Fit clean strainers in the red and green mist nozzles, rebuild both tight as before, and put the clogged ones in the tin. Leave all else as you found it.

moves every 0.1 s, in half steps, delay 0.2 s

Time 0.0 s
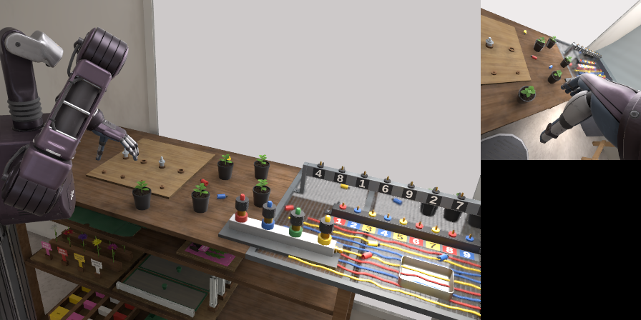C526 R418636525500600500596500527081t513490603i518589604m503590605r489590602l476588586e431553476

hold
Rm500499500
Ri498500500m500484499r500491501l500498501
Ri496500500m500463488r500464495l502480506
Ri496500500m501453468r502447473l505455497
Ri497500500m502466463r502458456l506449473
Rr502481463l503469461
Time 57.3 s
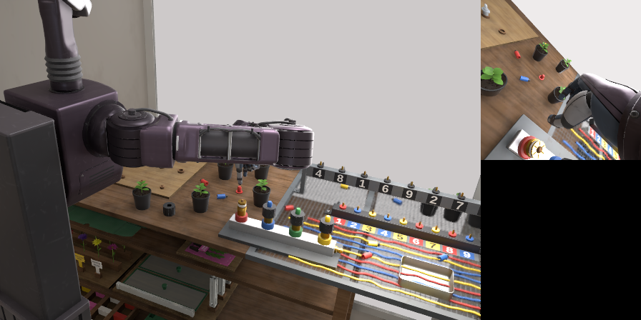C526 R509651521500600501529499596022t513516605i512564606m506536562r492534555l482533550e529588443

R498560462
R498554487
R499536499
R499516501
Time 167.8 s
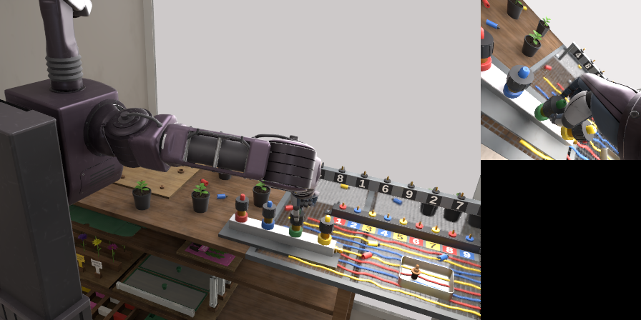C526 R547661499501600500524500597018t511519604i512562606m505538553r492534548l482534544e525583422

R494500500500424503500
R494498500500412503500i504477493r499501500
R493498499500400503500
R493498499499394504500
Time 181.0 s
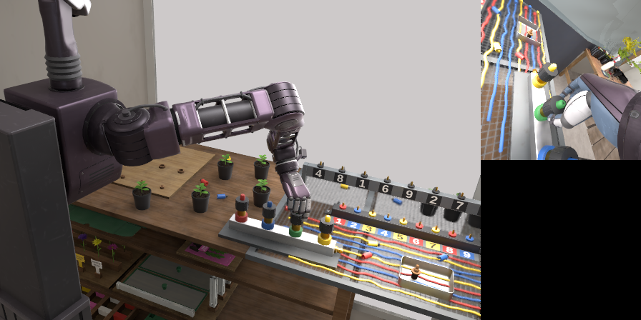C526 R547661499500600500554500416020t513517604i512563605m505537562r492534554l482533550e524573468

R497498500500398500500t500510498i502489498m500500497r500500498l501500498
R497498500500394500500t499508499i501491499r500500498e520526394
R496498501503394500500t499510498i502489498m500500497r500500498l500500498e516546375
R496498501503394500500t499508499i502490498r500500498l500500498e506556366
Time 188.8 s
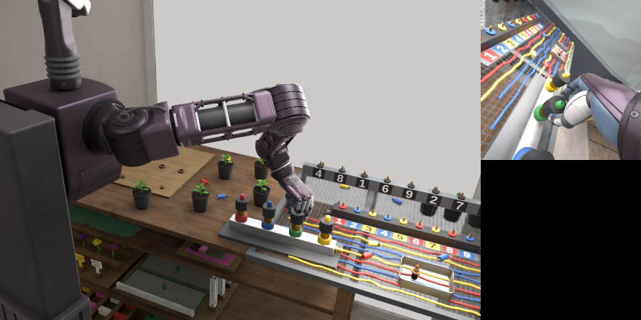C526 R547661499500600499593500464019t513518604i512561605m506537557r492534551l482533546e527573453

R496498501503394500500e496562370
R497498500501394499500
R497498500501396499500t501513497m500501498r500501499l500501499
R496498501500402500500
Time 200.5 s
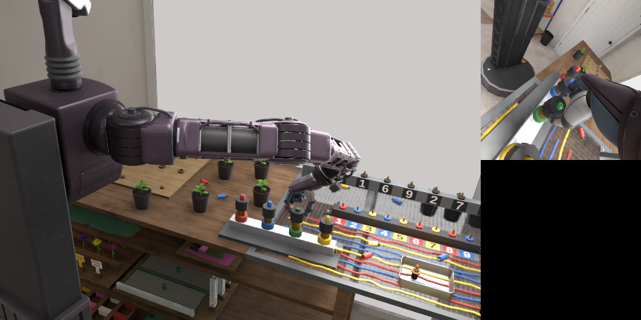C526 R547659499500600500404500529019t513518604i513561605m506538553r492535547l482535542e528588453

R490432502500502500500e500450486
R477422506500508500500e498442473
R446436517500514500500e498458453
R414464528500520500500e501488445
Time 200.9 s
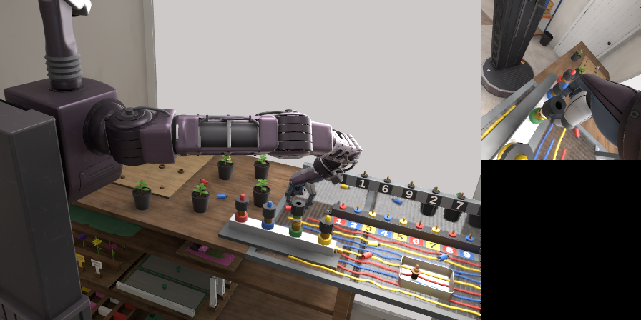C526 R546649499500600500405500530019t513518604i513561605m506538553r492535547l482535542e528578450

R397486533500524500500e501508448
R393496538500526500500e501520462
R394506539500526500500e501526476
R396512538501526501500e500516486
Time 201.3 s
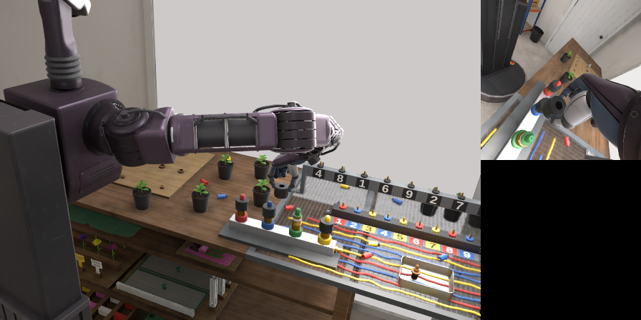C526 R529643505500600499410501543019t513518604i513561605m506538553r492535547l482535542e528578440

R394516536501526501500e500502506
R394520536501526501500e500498523
R396522538500524500500e502502535
R396528538500524500500e502504544
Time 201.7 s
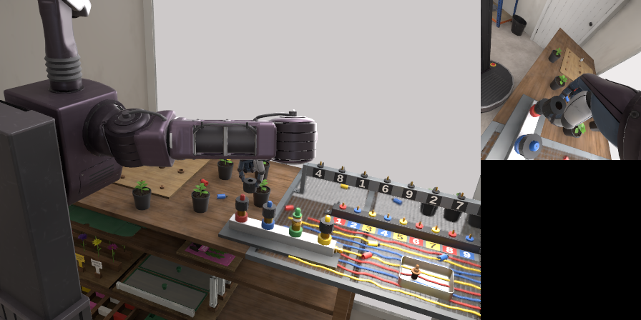C526 R506646514500600500421501561019t513518604i513561605m506538553r492535547l482535542e528579441

R397530536500526500500e500506554
R397534536500526500500e496520567
R397538536503526500500e492526576
R398542535503524500500
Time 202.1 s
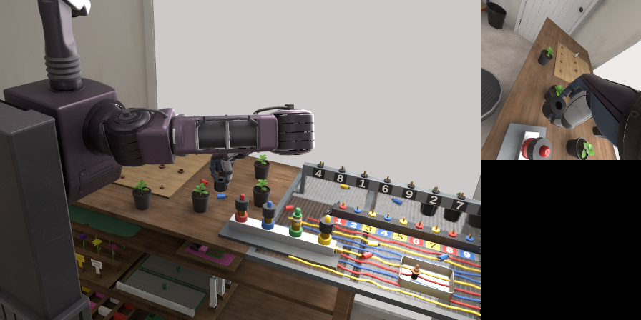C526 R488651521501600499431501572019t512518604i513561605m506538553r492535547l482535542e528580452

R400546533501524501500
R407554535501526501500
R411562533501528501500
R421570529503526500500
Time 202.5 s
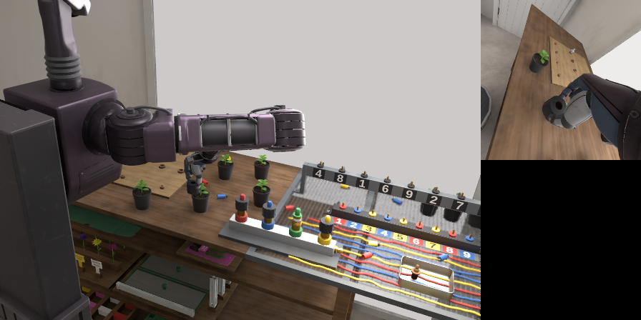C526 R468660528500600499444501583019t512518604i513561605m506538553r492535547l482535542e525592469

R441580520501524499500
R461584514501522499500
R480570506500514500500
R493548501500506500500
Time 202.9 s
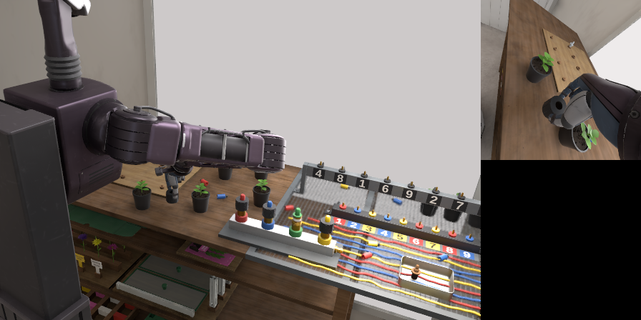C526 R454674534500600500459500591019t512518604i513561605m506538553r492535547l482535542e516612477

R499526499
hold
Rt502515497i502486497r500501500
hold
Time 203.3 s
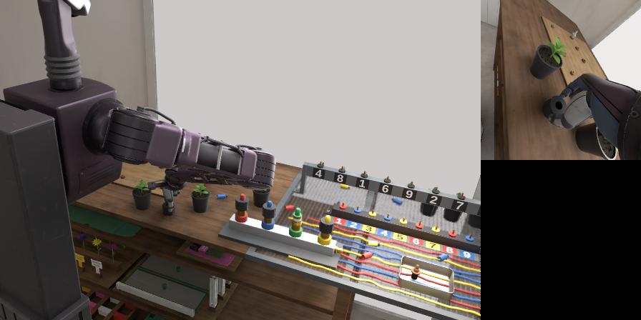C526 R452683534500600500463500593019t512518604i513561605m506538553r492535547l482535542e514617476

hold
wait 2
R499502501
hold
hold
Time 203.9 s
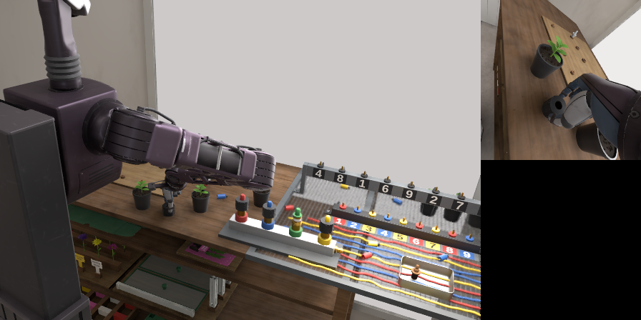C526 R452683534500600500463500593019t513518604i513561605m506538553r492536547l482535542e514617476

Rt501511498i501489498
Rt500504499i500496499
Rt500499500i500501500
Rt500497500i500503500
Rt500495500i500505500
Rt500493500i500507500m500499504r500499504l500499503
Rt500495500i500504500m500498506r500499503l501497503
Rm500499506r500498505l500499504
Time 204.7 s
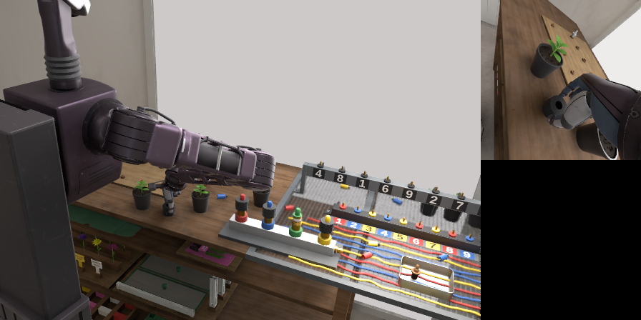C526 R453683534500600500463500593026t513514604i513566605m506538553r492536547l482535542e514617476

R497496500i499500500m500500505r500500503
R497480500m500500504r500500503l500500501
R501458499r500500502l500500501e513470504
R514434494500504500500r500499503l501499503e523454497
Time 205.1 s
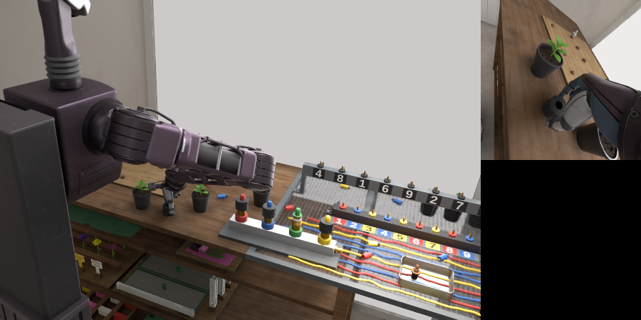C526 R452683534500600500463500593030t513510604i513569605m506536560r492535552l482534547e515617477

R531418488500508500500e532442481
R555420478500510500500
R576432471500512500500l500500501
R589446467500512500500
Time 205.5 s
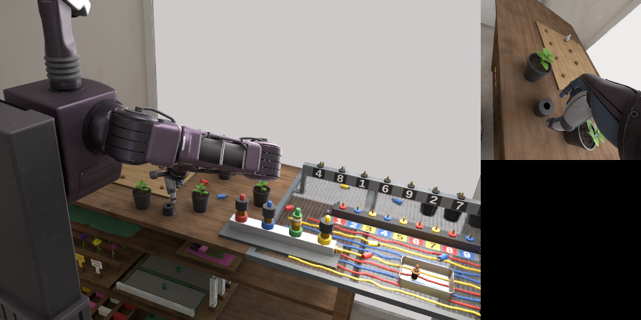C526 R457669532500600500467500594030t513510604i512569605m506536562r492534555l482533549e521606472

R596454465499512499500
R599460465499512499500
R599466462500512500500e515450402
R601470462500512500500
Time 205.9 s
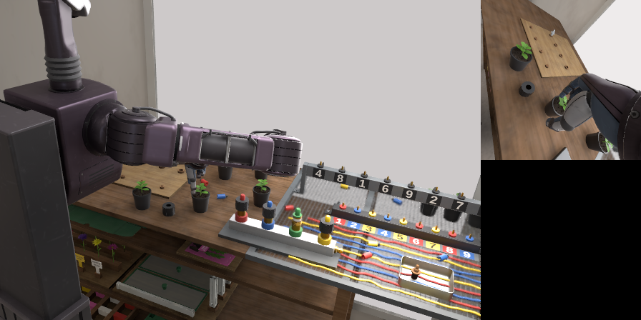C526 R476658525500600500475500597030t513510604i512569605m506536562r492534555l482533550e528595453

R600474464500512500500
R603476464499512499500
R603480464499512499500
R603482464499512499500
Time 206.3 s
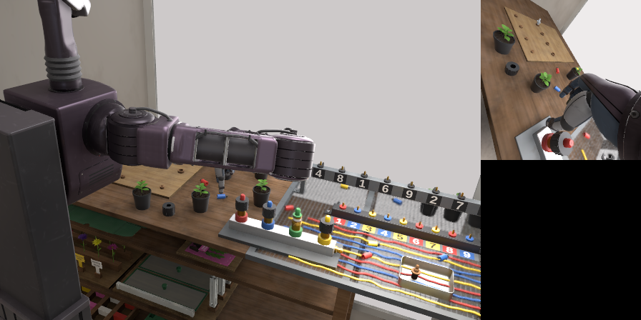C526 R497652517500600500484499599030t513510604i512569605m506536562r492534555l482533550e528588434

R604484462500512500500
R604488462500512500500
R601492462499512499500
R604498462499512499500
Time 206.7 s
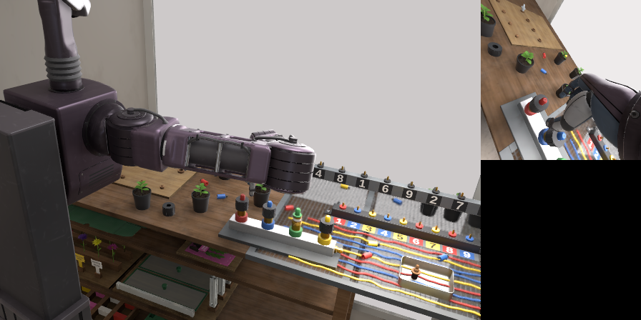C526 R520648509500600501493499600030t513510604i512569605m506536562r492534555l482533550e525587421

R602506465499512499500
R583528470499510499500
R561546478500508497500
R531552488501506499500
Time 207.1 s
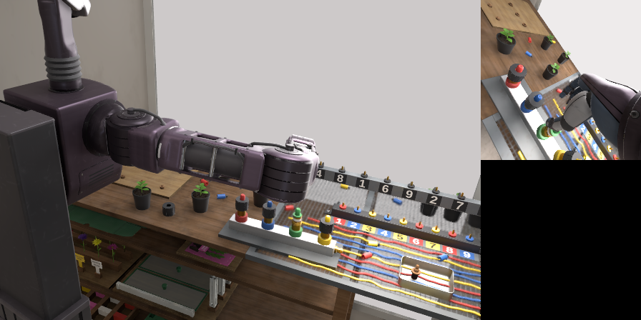C526 R541649501500600500501500600030t513510604i512569605m506536562r492534555l482533550e523587417

R510544496
R497526500
R496508501499500499500
hold
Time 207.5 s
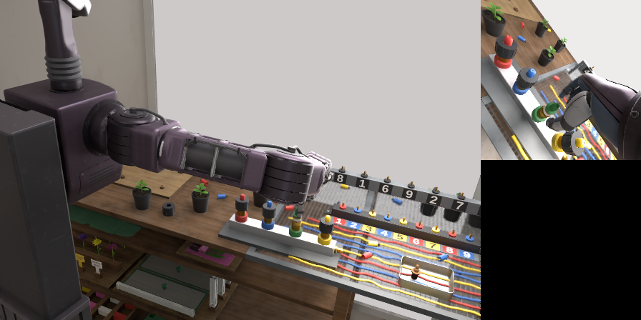C526 R547658499500600500504500600030t513510604i512569605m506536562r492534555l482533550e524589419

hold
hold
hold
hold
R497498503
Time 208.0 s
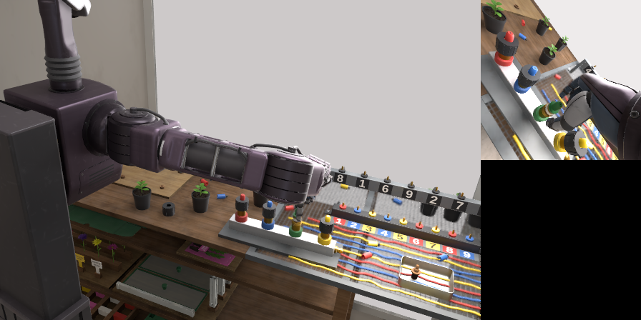C526 R547659499500600500505500600030t513510604i512569605m506536562r492534555l482533550e524589419

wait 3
R497498500t499505500i500495500
hold
Rt499505500i500495500
Rt500504500i500495500
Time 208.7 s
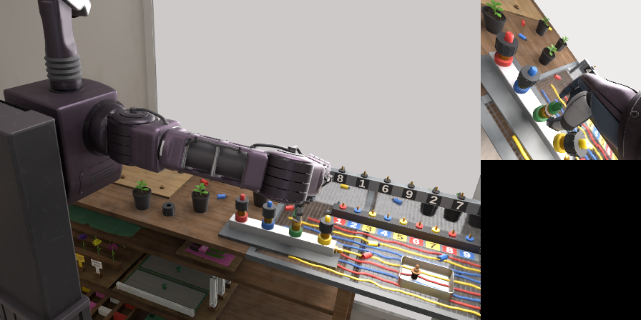C526 R547659499500600500504500600025t512513604i512565605m506536562r492534555l482533550e524589419

Rt500504500i500495500
Rt500504500i500495500
Rt500504500i500495500
Rt500504500i500495500
